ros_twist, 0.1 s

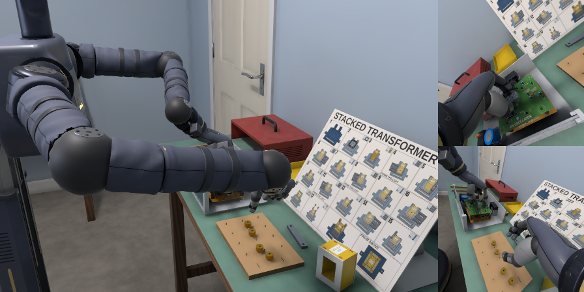R 513 -332 952, -13 40 -91, 69 70 20, 36, tips 15 21 124, 24 72 126, 6 72 126, -10 40 66, -22 39 60. L 499 -52 908, 7 1 -100, -99 -8 -7, 11, tips 15 -33 124, 24 -59 125, 6 -59 125, -11 -42 56, -22 -42 51. Base. Camera 244 -1076 1397, 22 90 -37, 97 -24 -2

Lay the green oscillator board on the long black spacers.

right_twist: {linear: {x: 0.000, y: 0.000, z: 0.000}, angular: {x: 0.00, y: 0.00, z: 0.00}}
right_gripper: {position: 0.036}
right_thumb: {thumb_x: 0.000, thumb_y: 0.000, thumb_z: 0.000}
right_index: {index_x: 0.000, index_y: 0.000, index_z: 0.000}
right_middle: {middle_x: 0.000, middle_y: 0.000, middle_z: 0.000}
right_ring: {ring_x: 0.000, ring_y: 0.000, ring_z: 0.000}
right_little: {little_x: 0.000, little_y: 0.000, little_z: 0.000}
left_twist: {linear: {x: 0.000, y: 0.002, z: -0.024}, angular: {x: 0.00, y: 0.00, z: 0.00}}
left_gripper: {position: 0.000}
left_thumb: {thumb_x: 0.000, thumb_y: 0.000, thumb_z: 0.000}
left_index: {index_x: 0.000, index_y: 0.000, index_z: 0.000}
left_middle: {middle_x: 0.000, middle_y: 0.000, middle_z: 0.000}
left_ring: {ring_x: 0.000, ring_y: 0.000, ring_z: 0.000}
left_little: {little_x: 0.000, little_y: 0.000, little_z: 0.000}
cmd_vel: {linear: {x: 0.000, y: 0.000}, angular: {z: 0.00}}
